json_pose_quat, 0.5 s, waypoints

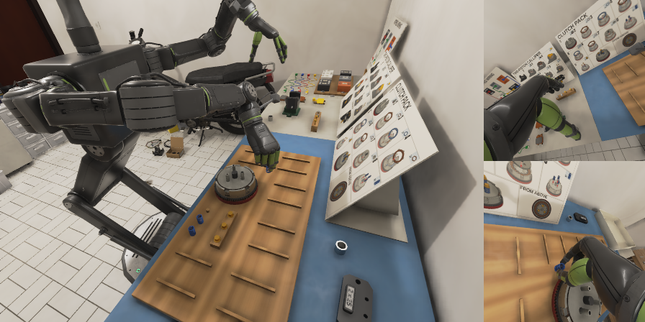R 551 -42 87, 1 0 -100, 68 -73 1, 3, tips 15 33 124, 16 59 126, 7 44 67, -10 41 59, -21 39 53. L 496 293 317, 0 0 -100, -100 0 0, 96, tips 15 12 123, 21 -106 124, 4 -106 125, -13 -107 122, -28 -104 102. Base. Camera 624 -566 505, -23 77 -60, 97 24 -7
{"right": {"position": [0.551, -0.042, 0.087], "rotation": [0.003, 0.931, 0.365, 0.005], "gripper": 0.003, "thumb": [0.015, 0.033, 0.124], "index": [0.016, 0.059, 0.126], "middle": [0.007, 0.044, 0.067], "ring": [-0.010, 0.041, 0.059], "little": [-0.021, 0.039, 0.053]}, "left": {"position": [0.496, 0.293, 0.317], "rotation": [0.001, 0.707, -0.707, 0.000], "gripper": 0.096, "thumb": [0.015, 0.012, 0.123], "index": [0.021, -0.106, 0.124], "middle": [0.004, -0.106, 0.125], "ring": [-0.013, -0.107, 0.122], "little": [-0.028, -0.104, 0.102]}, "base": [0.000, 0.000, 0.000]}

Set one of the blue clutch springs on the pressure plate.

{"right": {"position": [0.483, -0.089, 0.129], "rotation": [0.001, 0.969, 0.245, 0.005], "gripper": 0.000, "thumb": [0.016, 0.046, 0.121], "index": [0.018, 0.046, 0.122], "middle": [0.007, 0.044, 0.063], "ring": [-0.010, 0.042, 0.056], "little": [-0.021, 0.041, 0.051]}, "left": {"position": [0.495, 0.293, 0.317], "rotation": [0.000, 0.707, -0.707, 0.000]}}
